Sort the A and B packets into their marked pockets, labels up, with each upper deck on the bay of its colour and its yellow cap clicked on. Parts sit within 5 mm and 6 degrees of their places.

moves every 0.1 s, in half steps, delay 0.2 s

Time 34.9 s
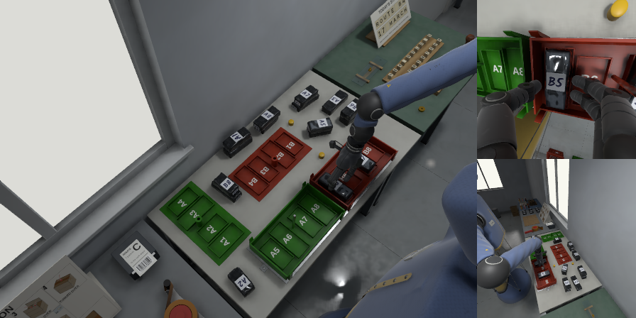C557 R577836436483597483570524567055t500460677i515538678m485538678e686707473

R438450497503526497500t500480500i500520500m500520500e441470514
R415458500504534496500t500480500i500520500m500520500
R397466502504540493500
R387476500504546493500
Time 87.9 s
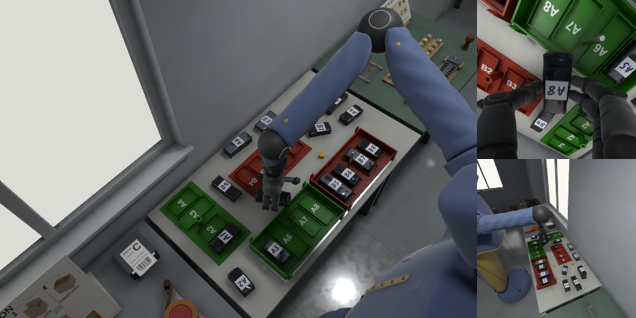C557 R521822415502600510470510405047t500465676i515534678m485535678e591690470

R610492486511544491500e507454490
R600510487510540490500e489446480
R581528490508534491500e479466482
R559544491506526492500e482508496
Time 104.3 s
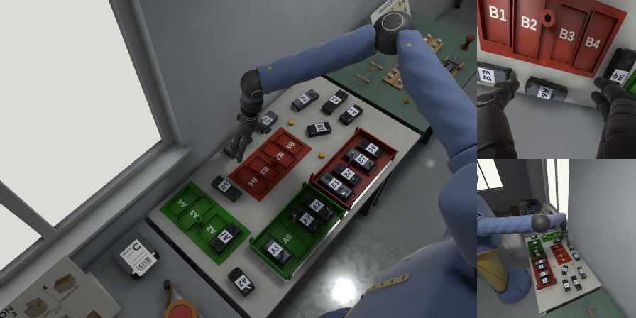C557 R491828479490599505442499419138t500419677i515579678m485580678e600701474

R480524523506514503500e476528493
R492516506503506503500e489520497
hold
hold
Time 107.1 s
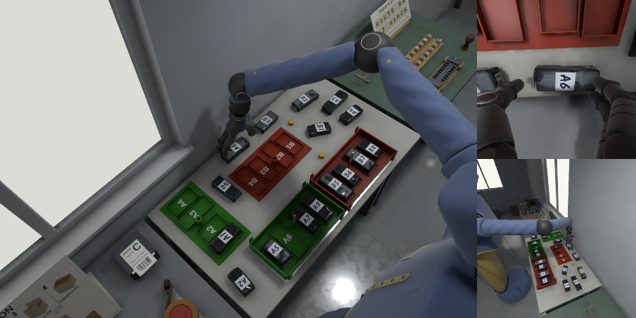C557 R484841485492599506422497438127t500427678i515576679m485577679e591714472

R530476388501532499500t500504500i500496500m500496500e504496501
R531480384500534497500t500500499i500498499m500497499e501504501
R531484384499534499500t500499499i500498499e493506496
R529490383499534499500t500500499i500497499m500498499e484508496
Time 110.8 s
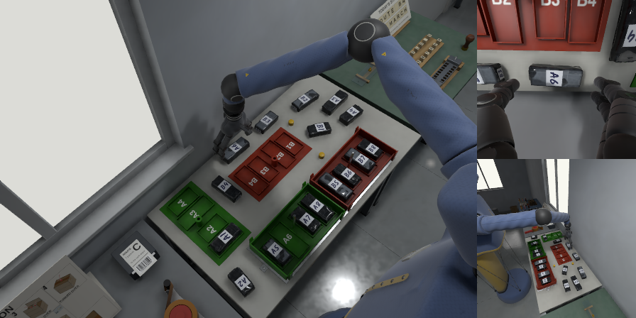C557 R480835484494600505428499431139t500418677i515580678m485579678e582699468

hold
hold
hold
hold
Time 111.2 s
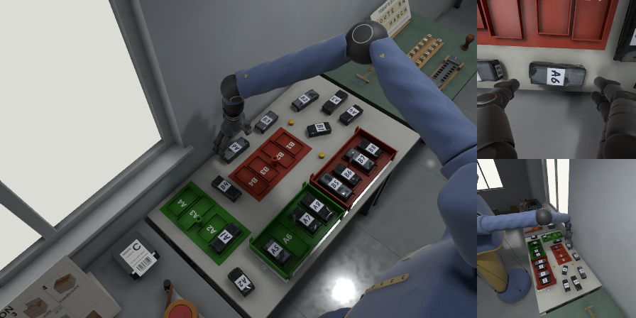C557 R479836485494600506429500430139t500418677i515580678m485579678e581701467

R501500496500502500500
R503502494499502499500
R503506492
R503512492499502499500
R501522493
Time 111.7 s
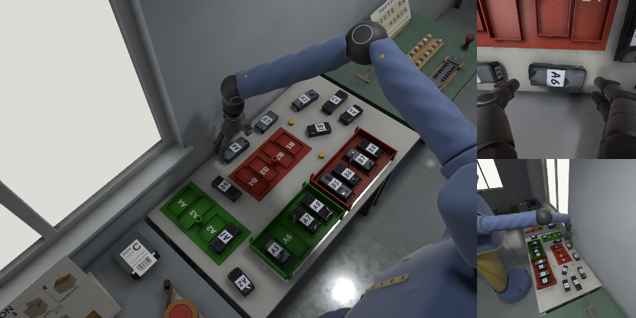C557 R480837484494600506428500431139t500418677i515580678m485579678e581701467

R500530494
R500532497
R499528499500500500500t500504500i500496500m500496500
R499518499t500512500i500489500m500488500
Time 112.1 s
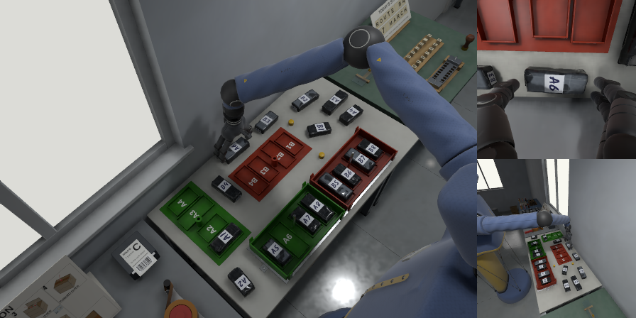C557 R480843483495600505427500431139t500418677i515580678m485579678e580705467

R500512497i500489500
R501506499t500499500i500501500m500500501
R501504499t500503501i500500501m500499501e489504494
R501504499t500508502i500496502m500495502e489506494
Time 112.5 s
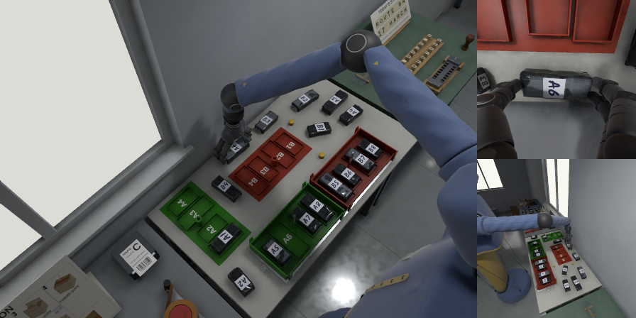C557 R480847484495600505427499431126t500424676i515573678m485573678e579708467

Ri500494502
R500486497t500510501i500491501m500491501
R500474494m500491501
R503464486500504500500
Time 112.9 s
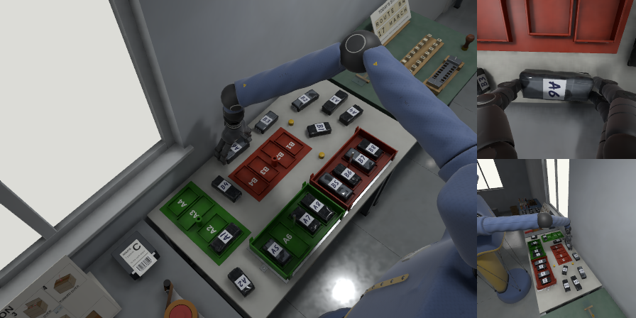C557 R480848484495600505427500431126t500425677i515574679m485574679e579708467

R510462470500510500500i500493501
R521464442500518500500
R529470414500528500500e520490508
R534474392499534499500e514492506
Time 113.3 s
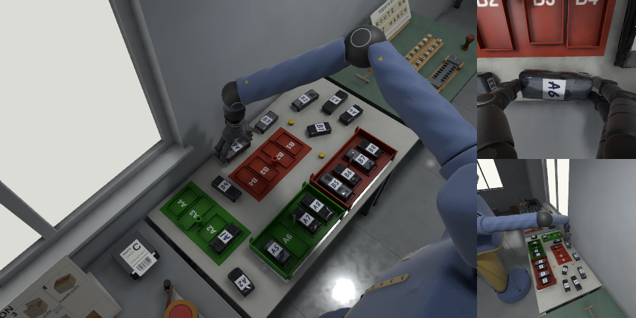C557 R482840477495600505422499437125t500425677i515573679m485573679e583704468

R537478384499538499500e510500504
R541482380499540499500e506506503
R541486380499538499500e501508501
R541492380499538499500e493516499
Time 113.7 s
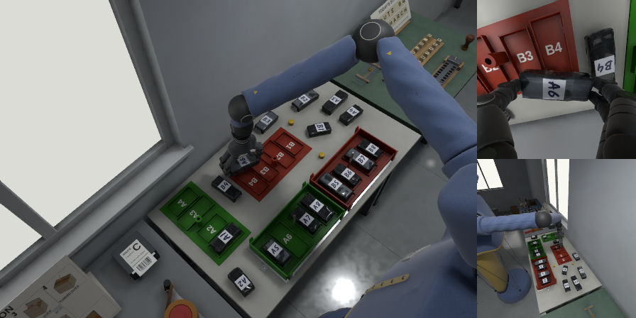C557 R489836456496600506409499458125t500425677i515573679m485573679e586702470

R539496381499538499500e489518497
R535508391499536499500e479524493
R529518405499530499500e475530492
R522528429499522499500e479534493
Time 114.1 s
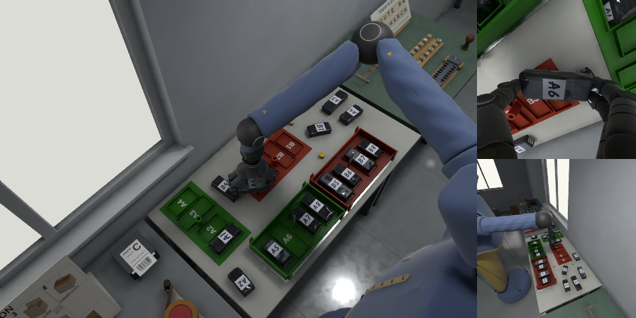C557 R498835431498600507401499486125t500425677i515573679m485573679e586703470

R514534455499514499500e487538496
R507532476499508499500e493528499
R501520490
R500510494
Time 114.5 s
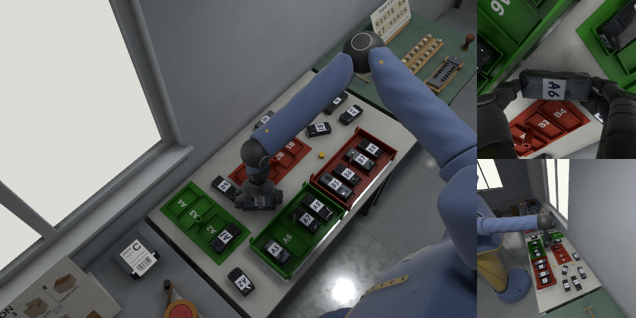C557 R502842418500600507400499501125t500425677i515573679m485573679e581710468

hold
hold
hold
hold
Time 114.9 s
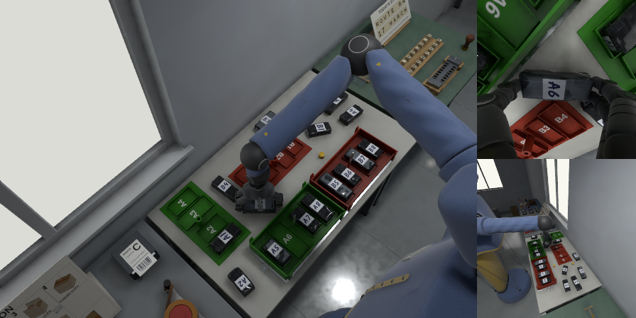C557 R502844417500600507400500502125t500425677i515573679m485573679e580712467

R499500499
R499504499500498500500
R499506499
R499506499
R500506497501500501500
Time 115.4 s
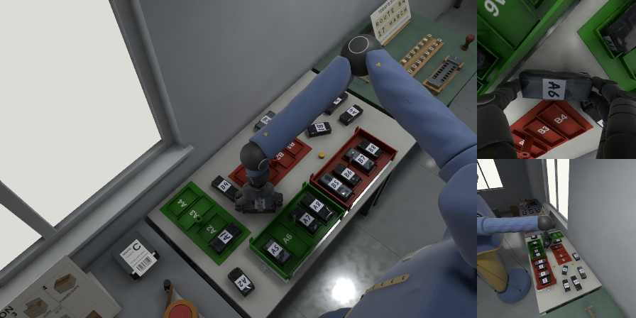C557 R502845417500600506400500501125t500425677i515573679m485573679e580713468

R500506497
R500506497t500505501i500497501m500496501
Rt500499500i500500501m500500501
Rt500498500i500501500m500502500
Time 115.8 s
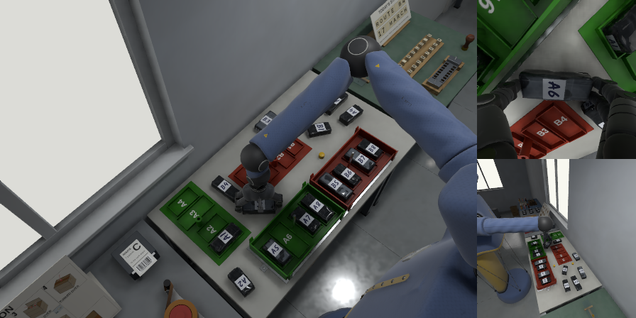C557 R502847417499600507400499501126t500425677i515573679m485573679e580714467

Rt500498500i500502500m500502500
hold
hold
Rt500499500
hold
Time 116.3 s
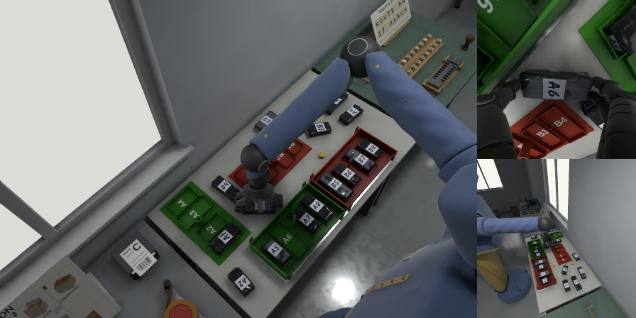C557 R502847417499600507400499501132t500421677i515576678m485576678e580714467

Ri500501499m500501499
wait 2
R500492497m500501500
R500486497
R500478497
R500470497t500505500i500496500m500495500
R500466497t500513500i500488500m500488500
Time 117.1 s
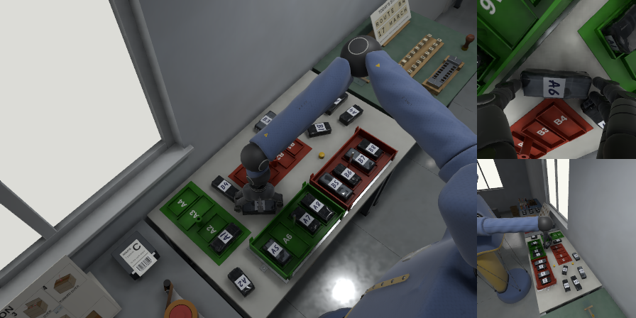C557 R502845417499600507400499501133t500421677i515577678m485577678e580713468

R499466499i500488500m500488500
R499470499500496500500t500508500i500488500m500488500
R500476497499490499500t500504500i500488500m500488500e501480499
R500482497499484499500t500504500i500488500m500488500
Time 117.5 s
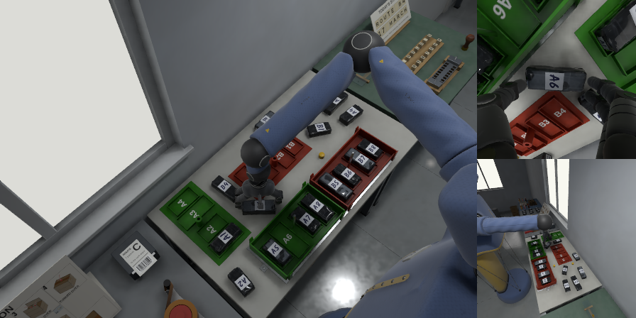C557 R502838417499600507400499499108t500433677i515564678m485564678e582709468

R500486497500476500500t500506500i500488500m500488500
R503494497499468499500t500508500i500488500m500488500
R504498499499464499500t500509500i500488500m500488500
R504498499499458499500t500509500i500495500m500495500
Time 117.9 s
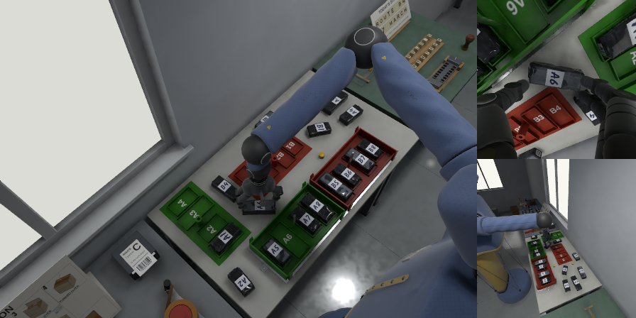C557 R502836417498600506402500482088t500440677i515550678m485550678e582705468

R503498497499454499500t500509500i500496500m500495500e504490501
R501498499499450499500t500511500i500498500m500498500
R501496499499448499500t500501500i500497500m500497500
R503498497499446499500t500504499i500494499m500495499
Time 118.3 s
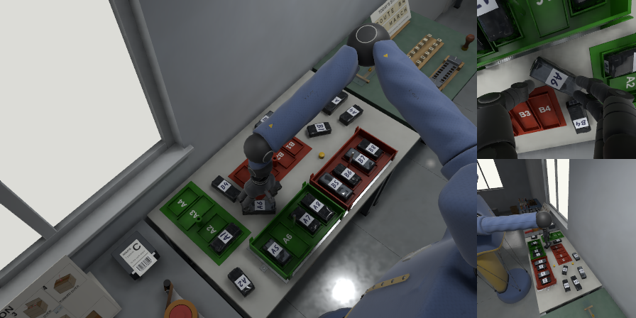C557 R503836417498600504411500454071t500449677i515543678m485543678e583704468

R503498497499446499500t500501500i500499500m500499500e501488499
R503498497497446497500t500506500i500498500m500498500
R503496497497448497500t500503500i500502500m500502500
R501496499500450497500t500502500i500502500e497486497
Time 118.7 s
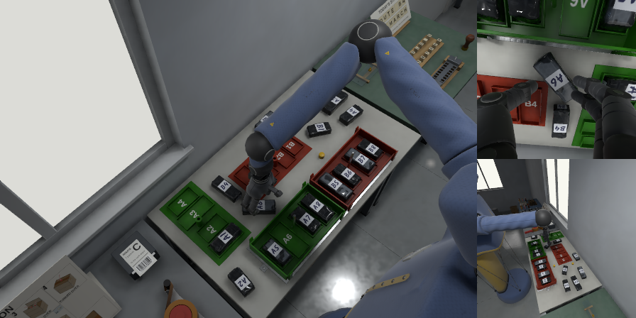C557 R503836417498600501442500419063t500455677i515540678m485540678e584700468

R501498499500452497500m500502500
R501498496500456497500
R501498496499460499500
R501498499500466500500e496488496
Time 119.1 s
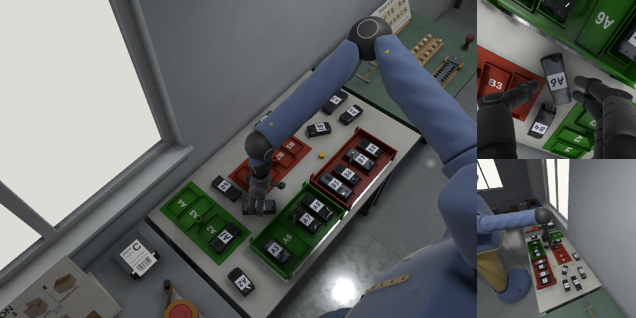C557 R504836417499600500471500404062t500456677i515541678m485541678e583698468

R501498499501474499500
R501496496501482499500
R500498497500488500500
hold
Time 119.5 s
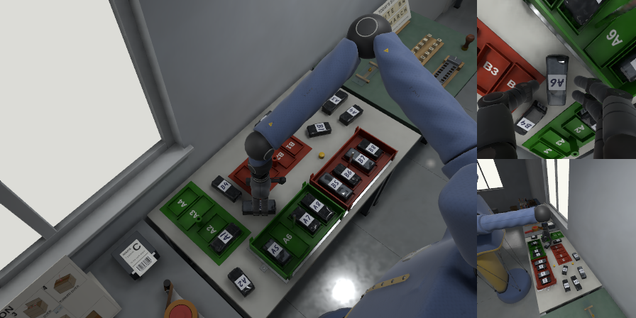C557 R504836417500600500495500400063t500456677i515541678m485542678e582695467

R500498497
hold
hold
hold
R500506497
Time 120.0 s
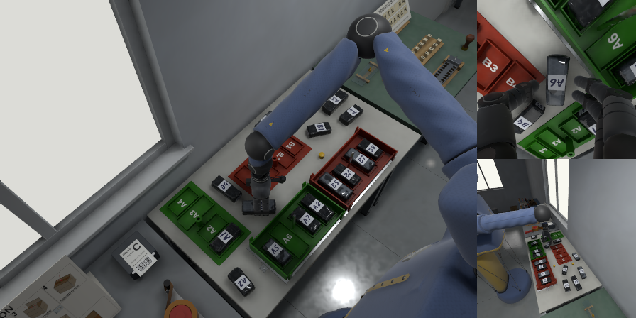C557 R504836417500600500499500400063t500456677i515541678m485542678e582694466

R500516497
R499526496
R497530497
R500532497
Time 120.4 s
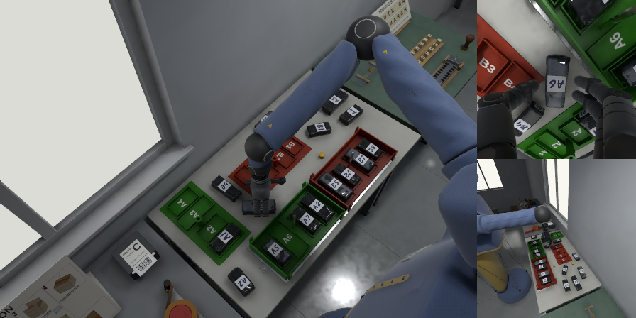C557 R504839417500600500499500400063t500456677i515541678m485542678e581696467

R500530497t500504500i500496500m500496500
R500520497t500505500
R500512497t500505500i500495500m500495500
R500508497t500505500i500495500m500495500
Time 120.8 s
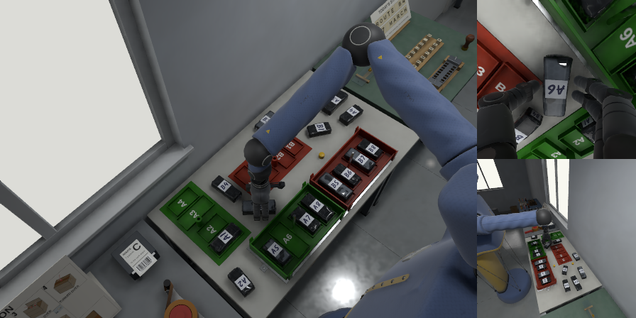C557 R504846417500600500499500400057t500459677i515539678m485539678e579702466

Rt500505500m500495500
R500500497t500501500i500500501m500500501
R500498497t500503499i500498500m500498500
R500486497t500507498i500495499m500495499e503490500
R500468497t500510498i500492498m500492498e506478500
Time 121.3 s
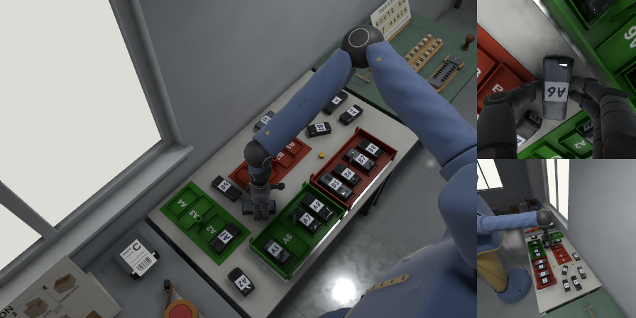C557 R504848417500600500499500400051t500463677i515536678m485536678e579703467

R504438493499504499500t500509498e513462501
R508412489497508500500t500510498i500492498m500492498e523448503
R518400476497514500500e535444507
R528400463494522500500i500492499e542450508
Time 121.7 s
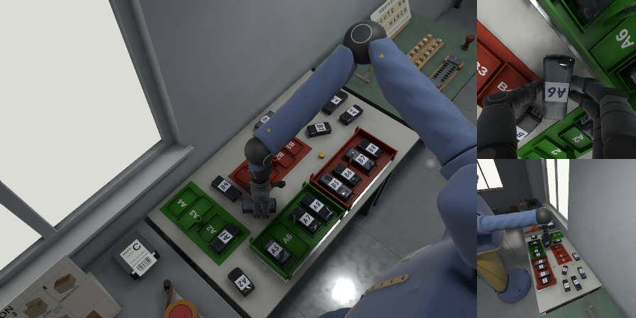C557 R504838416500600499497499400048t500465676i515535678m485535678e582694467

R539410449492534500500e551464514
R549426436487542501500e558480518
R562446423486550503500e562498522
R568462418484554504500e564512524
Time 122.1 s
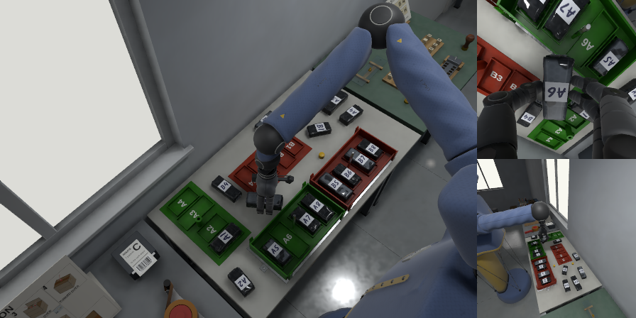C557 R512818407498600495476494403047t500465676i515535678m485535678e593685469

R562482423486548506500e557522522
R551502435489540506500e541530518
R538522448492532503500
R525538463494522503500
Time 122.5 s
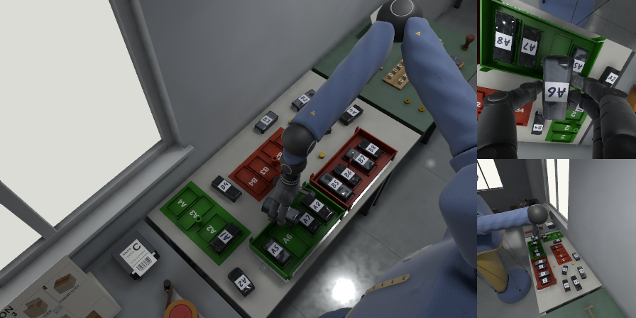C557 R525812391490599487443484419047t500465676i515535678m485535678e603689473

R517562475494514503500
R510576484496508501500e506572511
R507582493e497570506
R501578496e494566503
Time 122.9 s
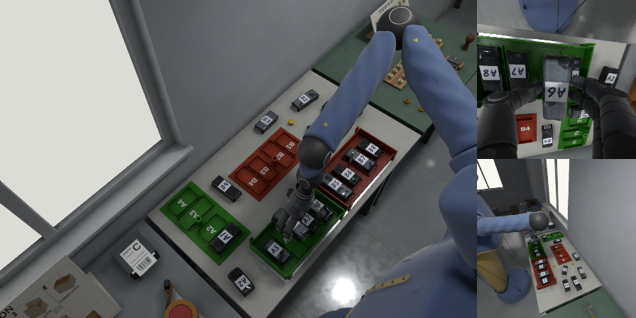C557 R530823384486598485432479430047t500465676i515535678m485535678e603701475

R500556497
R500530497
R501510496
hold
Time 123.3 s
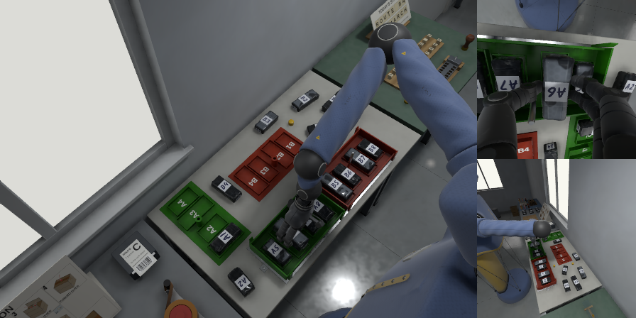C557 R531838384486598485431479430047t500465676i515535678m485535678e602712476

hold
hold
R499498499
hold
hold
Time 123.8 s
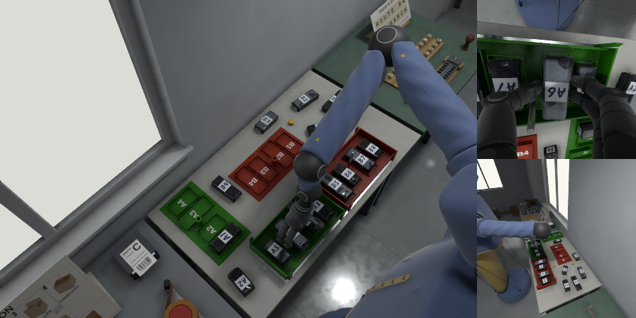C557 R531839383486598485431479430047t500465676i515535678m485535678e601712476

hold
R500498497
R501502499501498501500
R500506500
R499508499
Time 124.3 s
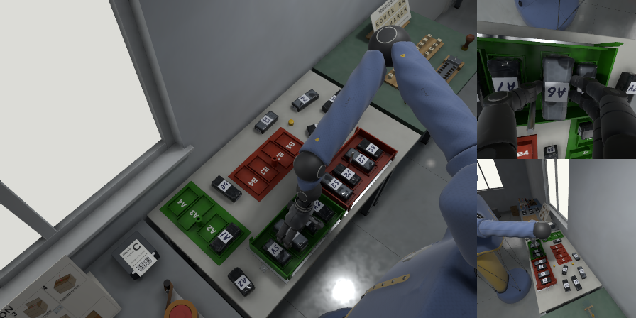C557 R531839384485598485432479430047t500465676i515535678m485535678e602713476

R500508497
R500508497
R500508497
R500508497
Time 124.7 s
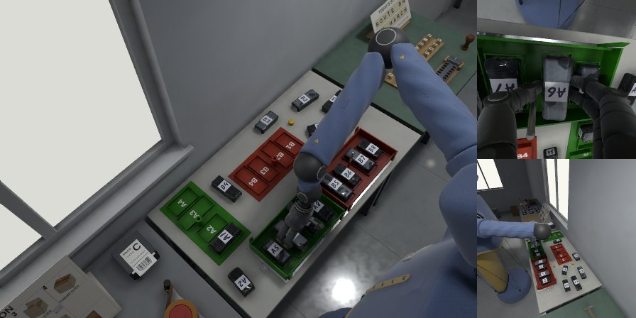C557 R531841384485598485432479430047t500465676i515535678m485535678e602714476

R500508497
R500506497
R500504497
hold
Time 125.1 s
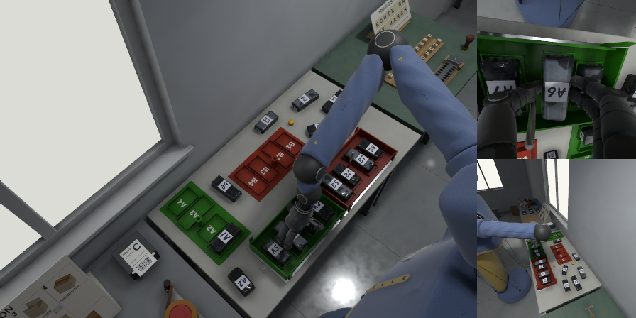C557 R531844384485598485432479430047t500465676i515535678m485535678e602717476

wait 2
R499496499t500505499i500496499m500496499
R499494499t500500499i500499500m500499500
Rt500499500i500502500m500502500
R500496497t500498500i500503500m500503500
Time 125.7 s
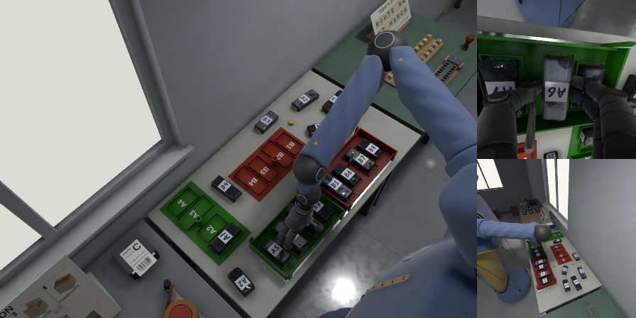C557 R531844384485598485432479430048t500464676i515535678m485535678e602717476

Rt500498500i500503500m500503500
hold
hold
Rt500499500
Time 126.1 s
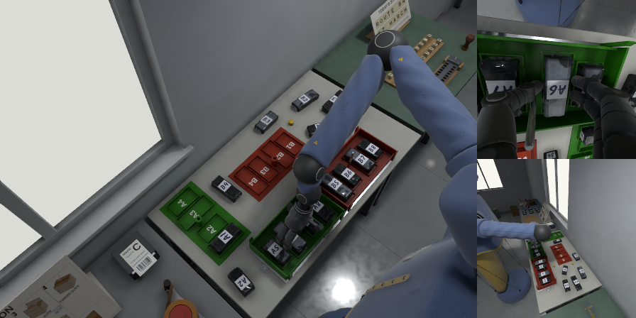C557 R531844384485598485432479430054t500461676i515538678m485538678e602717476

R500496497
R500484497
R501468499
R500440497e504452499
R499416499501498499500t500504500i500496500m500496500e507428499
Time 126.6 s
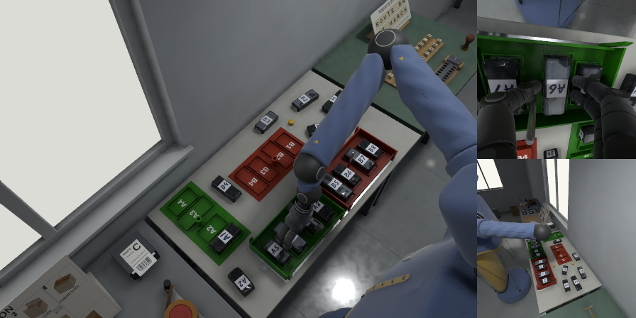C557 R531841384485598485432479430055t500461676i515538678m485538678e602716476

R499406504501492499500t500509500i500495500m500495500e520424500
R497406511501486499500t500504500i500495500e528424500
R496426521501474499500t500504500i500495500m500495500e530438499
R492448534503460497500t500503500i500495500m500495500e530454501
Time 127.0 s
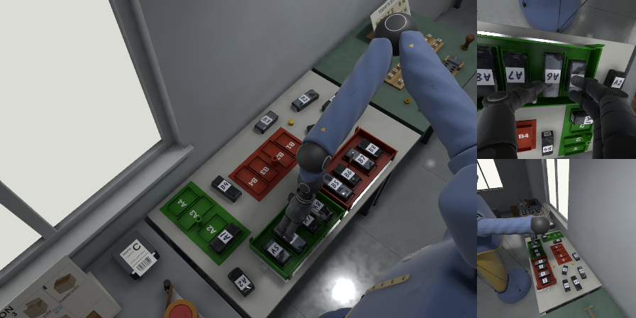C557 R531821386486598485436480426045t500467676i515534678m485534678e605697475

R490472550504444496500i500496500e524466501
R487486561504432496500m500498500e511472497
R487500564504428496500m500499500e504478499
R487506566506424497500t500503500i500497500m500498500e492482494
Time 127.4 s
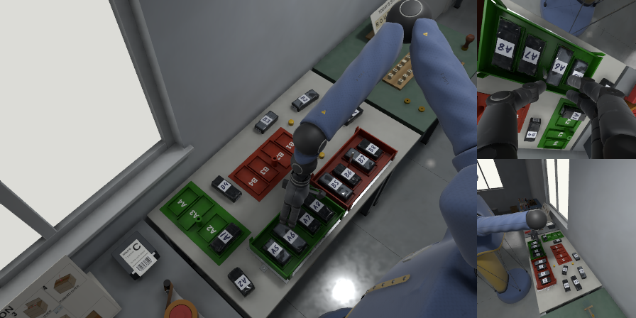C557 R529814396494598483471483406037t500470676i515529678m485529678e609689475

R489512568507420499500t500499500i500499500m500501500e483482492
R486510568507420501500t500500501m500499500e482480490
R486510568507422501500i500501500e482478490
R489510568507422501500e480478489
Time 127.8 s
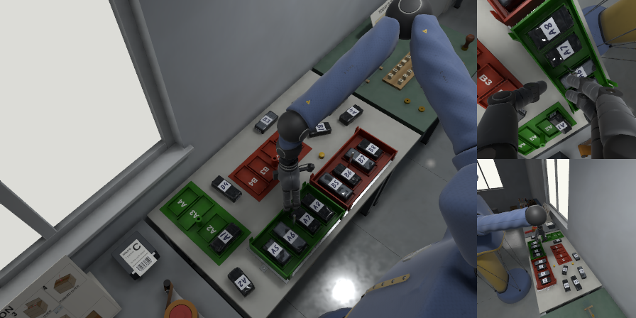C557 R527816410503599486521486403035t500470676i515528678m485529678e607685474

R489510568506422503500e484480490
R489510568504422504500e489482492
R490512566504422504500e493484493
R490512566504422504500e494486494
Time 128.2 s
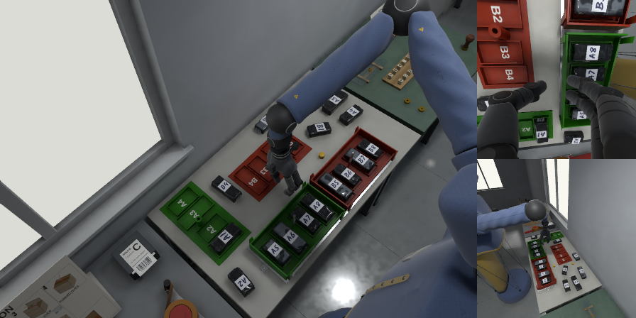C557 R524819426508599492572489432036t500470677i515528678m485528678e603680471

R489510568504422504500e499488496
R489512568503420506500e504490499
R490516566503422506500e506494500
R490514569501422507500e506496500
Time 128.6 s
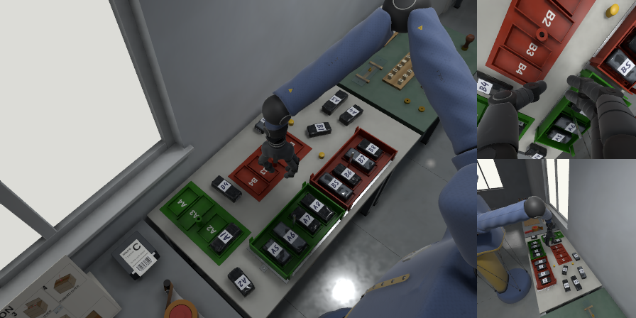C557 R522823444506600499599493492036t500470677i515528678m485528678e602676470

R490516569500420506500e507498501
R490520566499422504500e507506504
R490522558499434504500e514532514
R492522545499448504500e526554523
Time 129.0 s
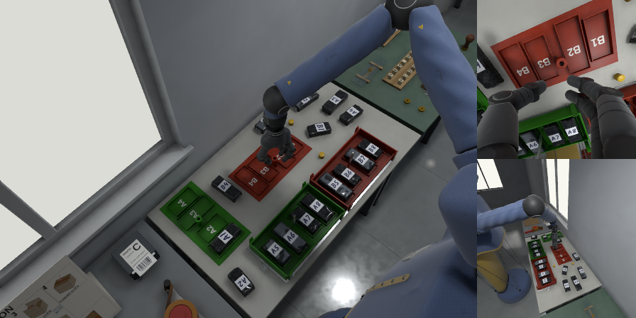C557 R520827459502600501587498549036t500470677i515528678m485528678e603675470

R496520527500466503500e524554521
R500518511501482501500e514542514
R499508501
hold
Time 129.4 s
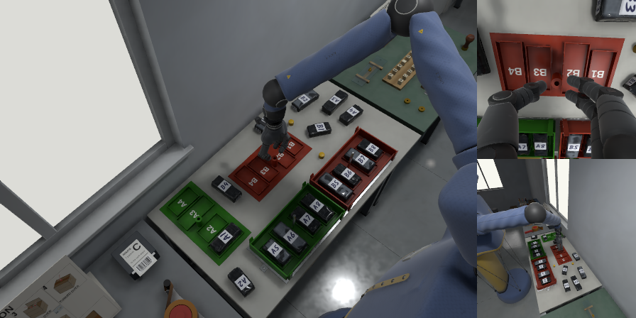C557 R519833467500600500570500572036t500470677i515528678m485528678e607684474

hold
hold
hold
R501500496e506516506
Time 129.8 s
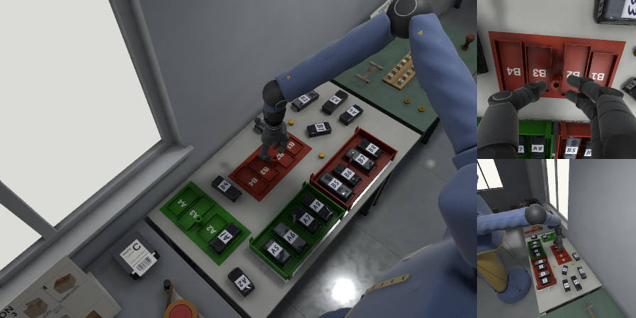C557 R518833467500600501570499572036t500470677i515528678m485528678e607684474

R503502492e511526508
R506506489499502501500e511530508
R504510487e511532508
R501518490e504532507
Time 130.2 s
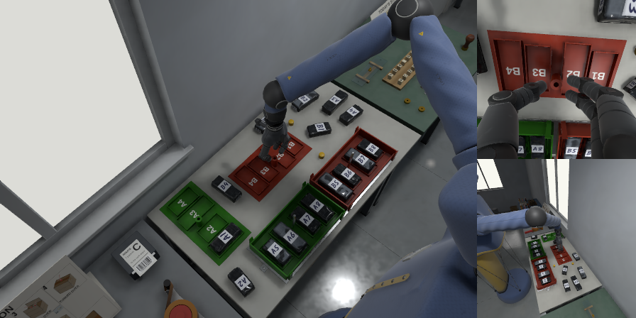C557 R519834466500600501570500572036t500470677i515528678m485528678e609687474

R501526493
R500526497
R500524497t500505499i500496500m500496500
R499518496t500506499i500495500
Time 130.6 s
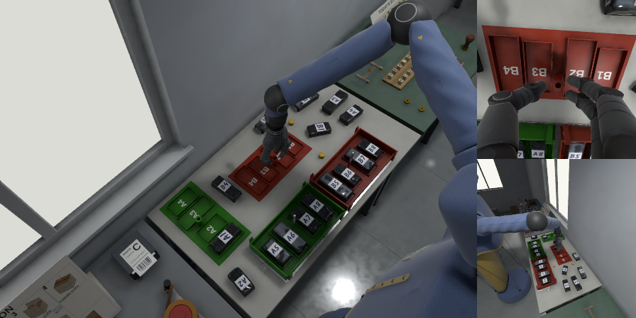C557 R519839465500600500570500571036t500470677i515528678m485528678e609693476

R500512497500500500500t500506500i500495500m500496500
R500504497t500505500i500495500m500496500
R500500497t500504500i500495500m500496500
R500500497t500505500i500495500m500496500
